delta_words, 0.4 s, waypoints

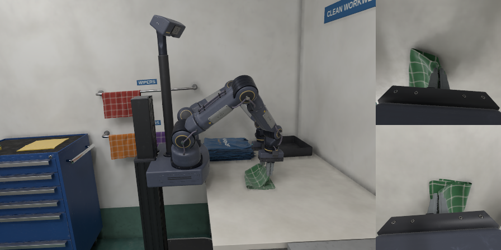R 375 540 1172, -4 100 8, -100 -4 2, 3. L 381 539 1314, -3 100 -8, 100 3 -3, 3. Base. Camera 1420, -1 22 98, 100 7 0

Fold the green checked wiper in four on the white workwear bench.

R left 21 up 22 near 1 tipright 2 close 3 L left 25 up 21 away 1 ccw 1 tipright 1 close 2 B500500500
